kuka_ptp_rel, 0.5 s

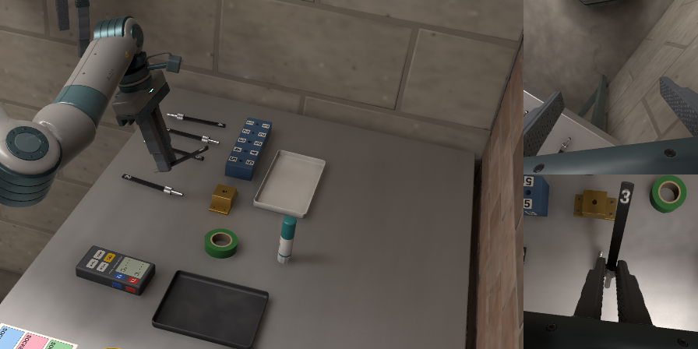R joints 41 57 -47 118 46 -101 -87, 565 -417 94, 25 -25 -93, -74 -67 -2, 15. L joints 124 -2 -141 108 123 -38 76, 523 -2 170, 0 0 -100, 0 100 0, 128. Torso joints 801. Camera 88 -1461 919, 45 67 -59, 86 -50 9

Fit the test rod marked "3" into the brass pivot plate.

R: PTP_REL {A1 0.33, A2 -2.71, A3 -8.17, A4 -1.40, A5 -24.28, A6 0.91, A7 1.25}
R: GRIP(7.7)
